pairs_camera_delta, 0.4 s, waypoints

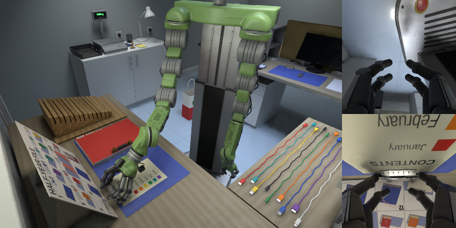R -231 293 801, -57 82 -3, 64 42 -64, 84, tips 18 -50 147, 18 50 147, -18 29 146, -18 -29 146. L 408 407 1459, 25 66 71, -70 -38 60, 29, tips 18 23 146, 18 -22 147, -18 -22 147, -18 22 147. Base. Camera 1576, 1 -84 -55

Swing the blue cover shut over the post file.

R: position x=-2 y=-14 z=-7 rotation rx=-5.0 ry=+2.2 rz=-3.5 grip=-15 thumb thumb_x=+0 thumb_y=+11 thumb_z=+0 index index_x=+0 index_y=-18 index_z=-1 middle middle_x=+0 middle_y=+3 middle_z=+0 ring ring_x=+0 ring_y=-4 ring_z=+0 | L: position x=+0 y=+0 z=+0 grip=+1 thumb thumb_x=+0 thumb_y=+0 thumb_z=+1 index index_x=+0 index_y=-1 index_z=+0 middle middle_x=+0 middle_y=-1 middle_z=+0 ring ring_x=+0 ring_y=+1 ring_z=+0 | base forward=+0 left=+0 turn_left=+0.0
